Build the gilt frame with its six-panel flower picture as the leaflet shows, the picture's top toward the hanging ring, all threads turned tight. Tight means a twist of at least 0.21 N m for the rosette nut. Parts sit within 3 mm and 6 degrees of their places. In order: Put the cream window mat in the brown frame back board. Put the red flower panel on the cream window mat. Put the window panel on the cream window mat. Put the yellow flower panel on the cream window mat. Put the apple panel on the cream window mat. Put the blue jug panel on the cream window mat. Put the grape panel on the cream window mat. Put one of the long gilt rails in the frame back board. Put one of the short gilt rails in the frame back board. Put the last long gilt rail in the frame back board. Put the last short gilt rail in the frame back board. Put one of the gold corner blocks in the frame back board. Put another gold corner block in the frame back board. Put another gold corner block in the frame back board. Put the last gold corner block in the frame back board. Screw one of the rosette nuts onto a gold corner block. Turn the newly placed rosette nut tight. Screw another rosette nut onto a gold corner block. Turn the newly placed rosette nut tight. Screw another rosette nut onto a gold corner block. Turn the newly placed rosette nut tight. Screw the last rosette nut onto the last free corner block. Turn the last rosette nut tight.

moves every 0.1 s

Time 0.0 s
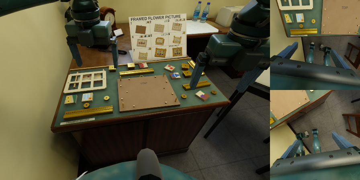C544 R547562310500600500600500493110e612518273 L466563340500600500600500492110e400520303 E505544

hold
B501499499
B505495497
B510490493
B516485490
B521480486
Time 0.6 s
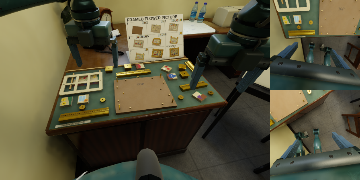C544 R547562310500600500600500493110e612518273 L466563340500600500600500492110e400520303 E505544

B525475483
B528471480
B532468478
B535466477
B537463475
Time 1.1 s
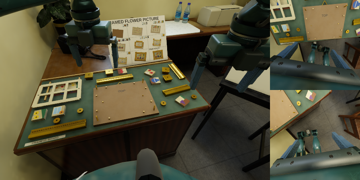C544 R547562310500600500600500493110e612518273 L466563339500600500600500492110e400520303 E505544

B539461474
B540460473
B540460472
B539460472
B538461474
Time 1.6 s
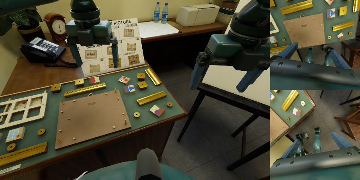C544 R547562310500600500600500493110e612518273 L466563339500600500600500492110e400520302 E505544

B537463475
B534466477
B531469479
B528473481
B524477484
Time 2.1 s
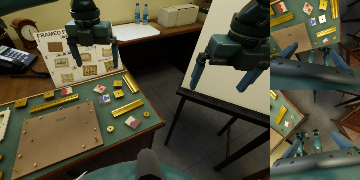C544 R547562310500600500600500493110e612518273 L465563339500600500600500492110e400520303 E505544

B519481487
B514486490
B509491493
hold
hold
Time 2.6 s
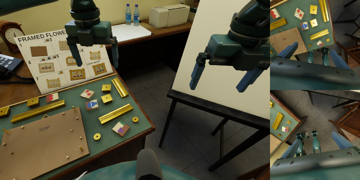C544 R547562310500600500600500493110e612518273 L465563339500600500600500492110e400520302 E505544

hold
E507500
E529499
E562497
E592496
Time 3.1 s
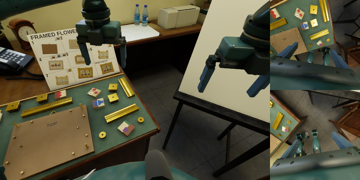C544 R554562305500600500599500484110e616518262 L476563342500600500598500482110e407520311 E510544

E607496
E601496
E574497
hold
hold
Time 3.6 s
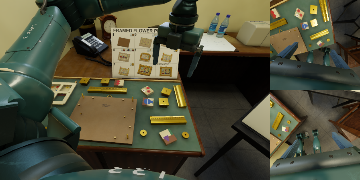C543 R582562271500600500581500442110e618518205 L528563338500600500581500441110e453520341 E536543

hold
hold
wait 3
L499500501500499500500
L497501506499497499500
L493503515498492498500
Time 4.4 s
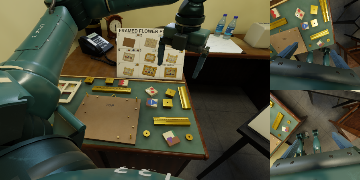C543 R583562269500600500580500440110e617518203 L530563338501600500580499441110e454521342 E537543

L488506526497487497500
L480510536496481497500
L471513545495476496500
L461517552495471496500e463522500
L449521557495467496500e457526497
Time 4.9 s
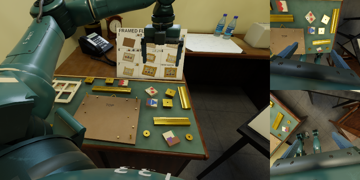C543 R583562269500600500580500440110e617518203 L518569358509599494596490474110e441528343 E537543

L436526559495464497500
L421530559495461499500
L408533554495458500500
L396533546496457502500
L386532536497458504500
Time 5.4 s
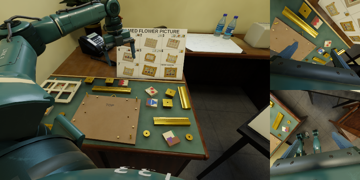C543 R583562269500600500580500440110e617518202 L476584387516598493589489544110e416539335 E537543

L381529523498459505500
L380525511499460506500
L383520500499463507500
L391514491499467508500
L403509485500471507500
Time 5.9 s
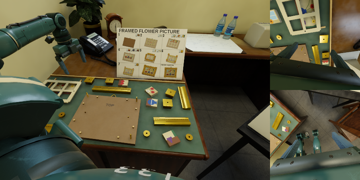C543 R583562269500600500580500440110e618518203 L415597392509600499541498591110e395542319 E537543

L418504482500475507500
L435501482500480506500
L453499485500486505500
L473499491500492503500
L489500496
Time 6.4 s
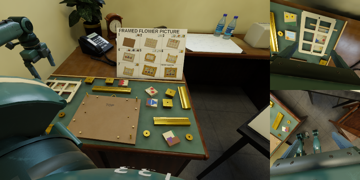C543 R583562269500600500580500440110e618518203 L384598385500600500510500599110e387541309 E537543

hold
hold
hold
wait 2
L502500500
hold
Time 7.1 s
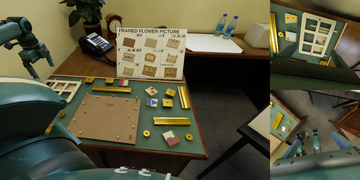C543 R583562269500600500580500440110e617518203 L384598385500600500510500599110e387541309 E537543

hold
hold
L500510501500500500460
L501520501500500500460
L502530501501500500460
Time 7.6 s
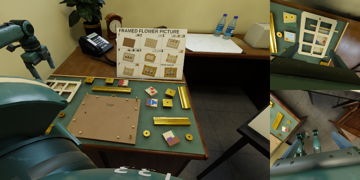C543 R583562269500600500580500440110e617518203 L384602385500600500510500599097e387541309 E537543

L502535501501500499460
L502536501500500499460
L502532501500500500460
L502525501500500500460
L501517501
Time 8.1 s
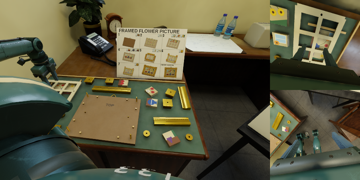C543 R583562269500600500580500440110e617518203 L385618385500600500510500600052e389542312 E537543

L501509501
hold
hold
hold
hold
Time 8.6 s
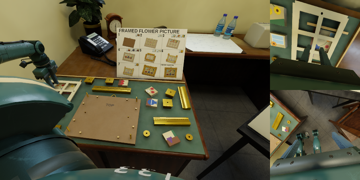C543 R583562269500600500580500440110e617518203 L385621385500600500510500600030e390542313 E537543

L499509498
L498518497
L498521498500501500500
L500517499
L500510499
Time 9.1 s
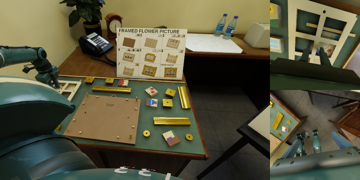C543 R583562269500600500580500440110e617518203 L385629384500600500511500599030e391543315 E537543

hold
hold
L500500501500500500469
hold
hold
hold
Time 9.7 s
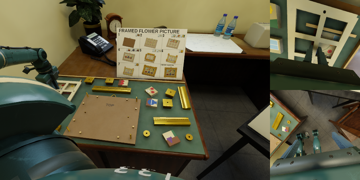C543 R583562269500600500580500440110e617518203 L385629385501600500510500599014e392544315 E537543

hold
hold
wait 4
L500489500
L501478499500502500500
L503470498500513500500
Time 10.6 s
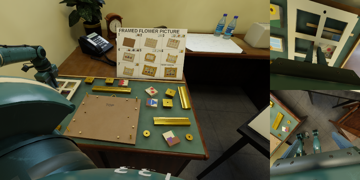C543 R583562269500600500580500440110e617518203 L385625384500600501512499599013e390543314 E537543

L506470495500526500500
L514476491500535500500
L522485486500538500500
L527493483500539500500
L527498482499539500500
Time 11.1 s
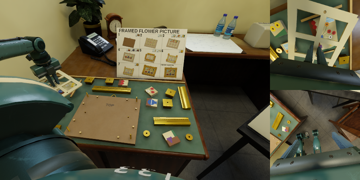C543 R583562269500600500580500440110e617518203 L393614379500600501565499576013e385540306 E537543

L528500481499539500500
L528500481499538499500
L528500482500538499500
L528500482500538500500e496502493
L528500481499539500500
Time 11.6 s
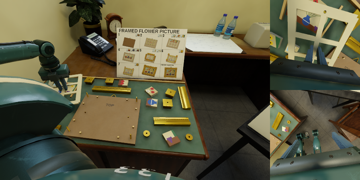C543 R583562269500600500580500440110e617518203 L408615369501600501599499516013e382538300 E537543

L528500482499539500500
L528501482499539500500
L529500482500539500500
L529500482500538500500
L528500482500538500500
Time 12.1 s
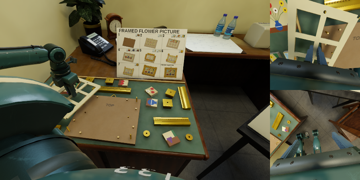C543 R583562269500600500580500440110e617518203 L423615359500600501586500448013e382538299 E537543

L528500481499539500500
L528500481499539500500
L528500482499539500500e501504504
L528500482500538500500
L528500483500538500500
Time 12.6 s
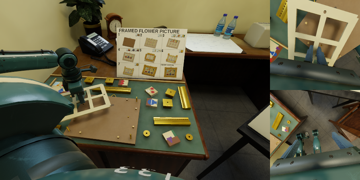C543 R583562269500600500580500440110e617518203 L437614350500600500532500405013e383538301 E537543

L526500483499536500500
L520503487499529500500
L513506491500519500500
L506505496500510500500
L502502499
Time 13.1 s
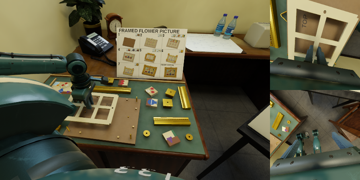C543 R583562269500600500580500440110e617518203 L446616343500600500488500401013e385539305 E537543

hold
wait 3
L499499500
hold
hold
hold
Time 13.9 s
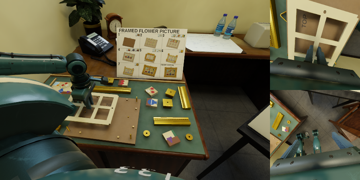C543 R583562269500600500580500440110e617518203 L446616344500600500487500401013e385538305 E537543

L511500498
L524500495
L535500493500501500500
L538502492500501499500
L531509493
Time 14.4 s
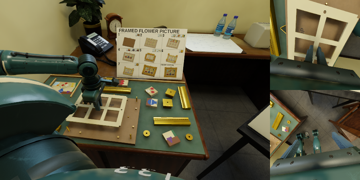C543 R583562269500600500580500440110e617518203 L458616341500600500487500401013e390542314 E537543

L520516496
L509519498
L502518499
L500510500
hold
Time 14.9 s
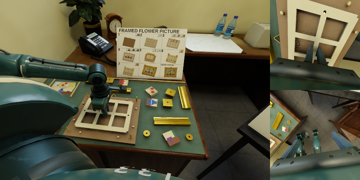C543 R583562269500600500580500440110e617518203 L463624340501600500487500401013e395544319 E537543

L500500500
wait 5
L500501500
L500502499500501499500
L500503499
L499503500
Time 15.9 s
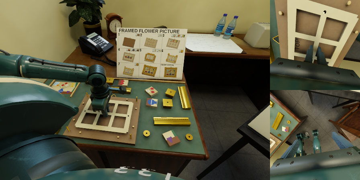C543 R583562269500600500580500440110e617518203 L463625339502600500486500401013e394544319 E537543

L500505500
L500506500
L500504500
L500502500
hold
hold
